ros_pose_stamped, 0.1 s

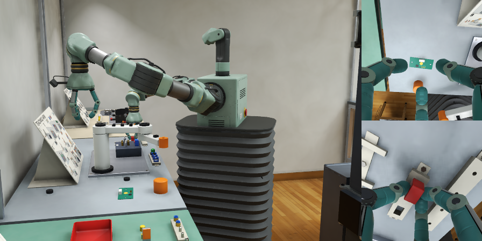R 605 -299 23, 0 1 -100, -88 -48 0, 10, tips 0 -26 146, 5 3 146, -6 3 146. L 419 520 297, 0 0 -100, 89 -45 0, 45, tips 0 30 147, 26 -15 146, -26 -15 146. Base. Camera -338 1688 522, 31 -93 -18, -95 -31 -1
right_pose: {position: {x: 0.6045, y: -0.2987, z: 0.0231}, orientation: {x: -0.861, y: 0.508, z: 0.002, w: 0.002}}
right_gripper: {position: 0.0097}
right_thumb: {thumb_x: 0.0000, thumb_y: -0.0262, thumb_z: 0.1465}
right_index: {index_x: 0.0052, index_y: 0.0027, index_z: 0.1463}
right_middle: {middle_x: -0.0059, middle_y: 0.0028, middle_z: 0.1460}
left_pose: {position: {x: 0.4190, y: 0.5199, z: 0.2970}, orientation: {x: 0.853, y: 0.523, z: 0.001, w: 0.001}}
left_gripper: {position: 0.0448}
left_thumb: {thumb_x: 0.0000, thumb_y: 0.0304, thumb_z: 0.1466}
left_index: {index_x: 0.0264, index_y: -0.0152, index_z: 0.1463}
left_middle: {middle_x: -0.0263, middle_y: -0.0152, middle_z: 0.1463}
base: {forward: 0.0000, left: 0.0000, turn_left: 0.000}

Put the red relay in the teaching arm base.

right_pose: {position: {x: 0.6037, y: -0.2973, z: 0.0399}, orientation: {x: -0.861, y: 0.508, z: 0.002, w: 0.002}}
right_gripper: {position: 0.0078}
right_thumb: {thumb_x: 0.0000, thumb_y: -0.0126, thumb_z: 0.1415}
right_index: {index_x: -0.0110, index_y: -0.0059, index_z: 0.1351}
right_middle: {middle_x: 0.0094, middle_y: -0.0047, middle_z: 0.1358}
left_pose: {position: {x: 0.4188, y: 0.5200, z: 0.2970}, orientation: {x: 0.853, y: 0.523, z: 0.001, w: 0.001}}
left_gripper: {position: 0.0453}
left_thumb: {thumb_x: 0.0000, thumb_y: 0.0306, thumb_z: 0.1467}
left_index: {index_x: 0.0267, index_y: -0.0153, index_z: 0.1464}
left_middle: {middle_x: -0.0267, middle_y: -0.0153, middle_z: 0.1464}
base: {forward: -0.0001, left: 0.0000, turn_left: 0.000}
